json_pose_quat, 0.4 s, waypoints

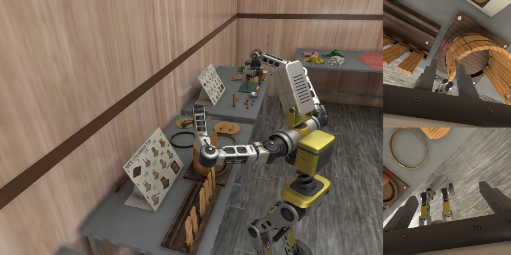R 516 -232 402, 0 0 -100, 0 -100 0, 110. L 416 339 246, 0 1 -100, 71 -71 0, 34. Base. Camera -597 1200 1117, 68 -54 -50, -64 -76 -4
{"right": {"position": [0.516, -0.232, 0.402], "rotation": [0.000, -1.000, 0.000, 0.000], "gripper": 0.110}, "left": {"position": [0.416, 0.339, 0.246], "rotation": [0.002, -0.924, -0.382, -0.003], "gripper": 0.034}, "base": [0.000, 0.000, 0.000]}

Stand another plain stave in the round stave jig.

{"left": {"position": [0.351, 0.352, 0.228], "rotation": [0.003, -0.746, -0.666, -0.004]}}
